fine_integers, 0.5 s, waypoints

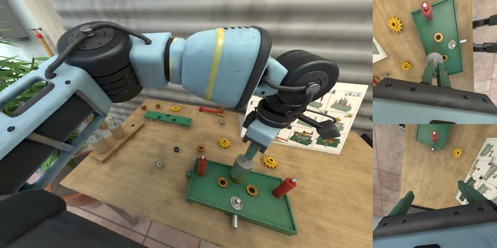R 491 -349 308, -1 -1 -100, 86 51 -1, 110. L 457 -86 190, 0 0 -100, -87 49 0, 12. Base. Head 17 41. Camera 210 25 474, 72 22 -66, 29 -96 0
49080,-34880,30780,-15536,-27232,164,11000,45707,-8580,19010,-15900,27058,47,1183,0,0,0,2988,7195

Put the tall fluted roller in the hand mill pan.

49045,-34880,30801,-15539,-27236,162,11000,45374,-8699,18676,-15895,27051,48,32,6,-2,-1,2984,7195
